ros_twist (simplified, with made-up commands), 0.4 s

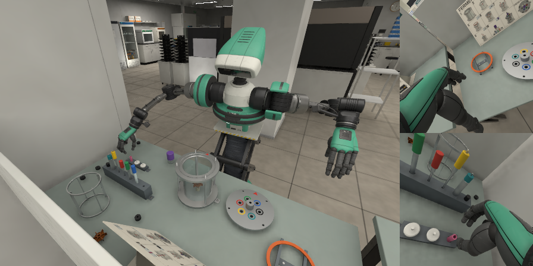R 457 -501 95, 7 -2 -100, 94 -33 8, 32, tips 15 23 124, 24 70 125, 6 70 125, -10 41 66, -21 39 60. L 340 440 263, 0 0 -100, -100 0 0, 96, tips 15 12 123, 21 -106 124, 4 -106 125, -13 -107 122, -28 -104 102. Base. Camera 1018 256 703, -76 -40 -51, -46 89 -1

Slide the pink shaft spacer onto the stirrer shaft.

right_twist: {linear: {x: -0.006, y: -0.002, z: -0.025}, angular: {x: 0.00, y: 0.00, z: 0.00}}
right_gripper: {position: 0.032}
right_thumb: {thumb_x: 0.000, thumb_y: 0.000, thumb_z: 0.000}
right_index: {index_x: 0.000, index_y: 0.000, index_z: 0.000}
right_middle: {middle_x: 0.000, middle_y: 0.000, middle_z: 0.000}
right_ring: {ring_x: 0.000, ring_y: 0.000, ring_z: 0.000}
right_little: {little_x: 0.000, little_y: 0.000, little_z: 0.000}
left_twist: {linear: {x: 0.000, y: 0.000, z: 0.000}, angular: {x: 0.00, y: 0.00, z: 0.00}}
left_gripper: {position: 0.096}
left_thumb: {thumb_x: 0.000, thumb_y: 0.000, thumb_z: 0.000}
left_index: {index_x: 0.000, index_y: 0.000, index_z: 0.000}
left_middle: {middle_x: 0.000, middle_y: 0.000, middle_z: 0.000}
left_ring: {ring_x: 0.000, ring_y: 0.000, ring_z: 0.000}
left_little: {little_x: 0.000, little_y: 0.000, little_z: 0.000}
cmd_vel: {linear: {x: 0.000, y: 0.000}, angular: {z: 0.000}}
